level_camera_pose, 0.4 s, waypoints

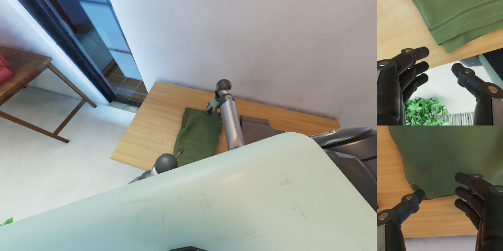R 179 705 472, 1 100 0, -95 1 30, 44, tips 0 -32 145, 23 30 147, 0 30 147, -23 29 147. L -95 671 117, -9 99 15, 71 17 -68, 34, tips 0 27 145, 23 -25 147, 0 -25 146, -23 -25 146. Base. Head -18 62. Camera 795, 0 88 47, 100 0 0
R545676368501600500405501530044t500500500i500500500m500500500r500500500 L476668279491599515571517432034t500500500i500500500m500500500r500500500 B500500500 E500500

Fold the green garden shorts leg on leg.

R505681369500600500403500525044 L476668279491599515571516432034m500500501r500499500
